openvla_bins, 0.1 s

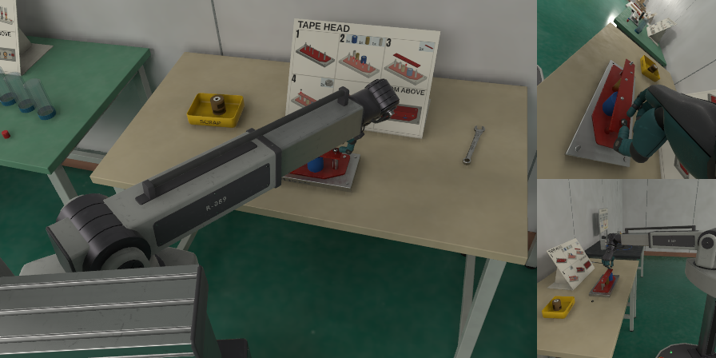R 181 -78 1415, 11 69 72, -84 -33 44, 6, tips 17 30 104, 18 65 105, 6 36 87, -8 31 78, -18 32 70. Base. Camera 1058, -10 -70 -71

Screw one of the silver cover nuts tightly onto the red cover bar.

127 129 129 126 100 95 15 128 128 128 128 128 128 128 128 128 128 128 128 128 128 128 128 128 128
